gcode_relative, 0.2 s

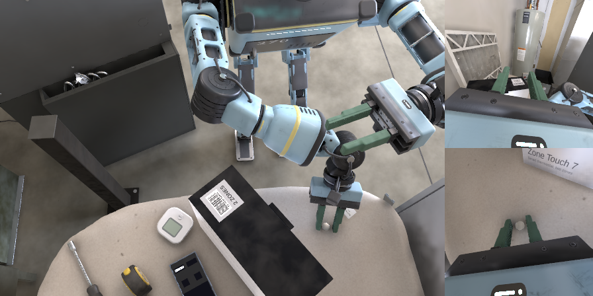R 659 -1 20, 62 -16 -77, -26 -97 -1, 29. L 596 -51 405, 25 -97 1, -96 -25 -11, 39. Camera 828 -241 919, -41 1 -91, 10 99 -4

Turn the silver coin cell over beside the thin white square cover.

T1 G91 G1 X-0.1 Y0.0 Z-3.5
